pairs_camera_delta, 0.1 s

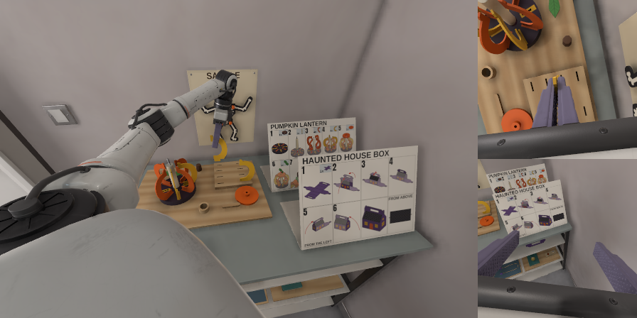R 416 128 -135, 20 -1 98, 94 28 -19, 128. L -104 -64 698, -23 81 54, -6 -57 82, 4. Base. Head 47 36. Camera 537, 0 -81 -58

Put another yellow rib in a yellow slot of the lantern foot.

R: position x=-1 y=+0 z=+0 | L: position x=-25 y=-16 z=-30 rotation rx=-3.1 ry=+16.9 rz=+7.9 grip=-4 | base forward=+0 left=+0 turn_left=+0.0
